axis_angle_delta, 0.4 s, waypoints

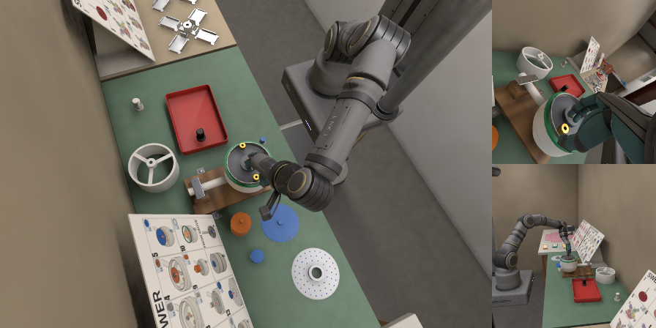R 428 253 154, 2 -6 -100, 18 -98 6, 32, tips 13 18 105, 20 62 106, 6 62 105. Base. Camera 575 450 804, -19 -33 -92, -93 37 5

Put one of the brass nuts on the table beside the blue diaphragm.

position: 0.0 0.0 -1.0; rotation: 0.90 0.32 -0.29 3.8; gripper: 1.6; thumb: 0.1 1.3 -0.3; index: -0.1 -0.7 -0.2; middle: 0.0 -0.7 -0.2
base: 0.0 0.0 0.0
